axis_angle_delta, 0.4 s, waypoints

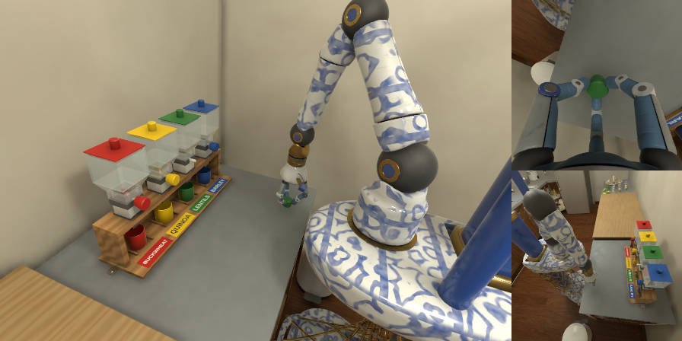R 321 -180 62, 3 -1 -100, 100 -1 3, 26, tips 0 -20 145, 19 11 145, -19 11 146. Base. Camera 209 567 609, 27 -82 -51, -93 -35 7

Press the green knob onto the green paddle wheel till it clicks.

position: 8.9 -1.5 5.9; rotation: -0.14 -0.99 -0.03 25.0; gripper: 1.2; thumb: 0.0 2.8 -1.7; index: -3.5 -2.0 -2.6; middle: 3.6 -2.0 -2.7
base: 0.0 0.0 0.0
